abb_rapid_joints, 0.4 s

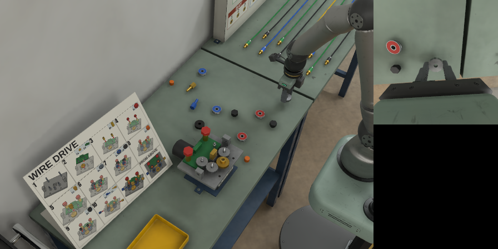R joints 9 19 -13 132 9 30 -28, 385 -132 45, 0 0 -100, -1 -100 0, 36. Torso joints 483. Base. Camera 43 991 1249, 37 -51 -78, -82 -58 -1
MoveAbsJ [9.0,18.9,-13.3,131.6,8.7,30.1,-28.4], vmax, fine, tool0;
g_MoveTo 35.6;
Set_torso [482.9];
Set_base [0.0,0.0,0.0];

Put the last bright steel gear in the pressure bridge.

MoveAbsJ [-5.3,11.6,-12.8,130.5,4.5,38.3,-6.8], vmax, fine, tool0;
g_MoveTo 0.0;
Set_base [0.0,0.2,0.0];
